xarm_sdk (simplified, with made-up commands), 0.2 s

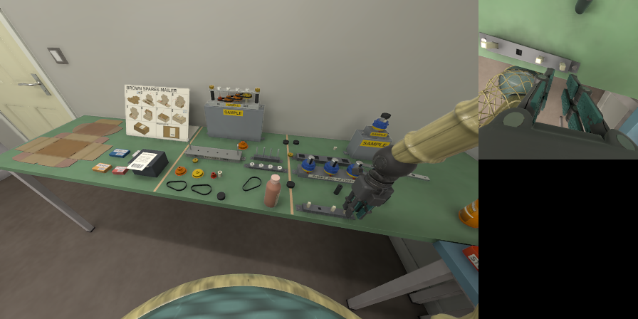R 434 -433 945, 0 0 -100, -24 -97 0, 26. Base. Camera 135 -5 1455, 76 -4 -65, -5 -100 0
arm.set_servo_cartesian([433.6, -432.5, 945.0, 179.8, 0.2, -14.0])
arm.set_gripper_position(194)
base.move(0.0, 0.0, 0.0)

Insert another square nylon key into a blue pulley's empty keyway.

arm.set_servo_cartesian([433.9, -432.3, 943.8, 179.9, 0.2, -13.9])
base.move(0.1, 0.0, 0.0)
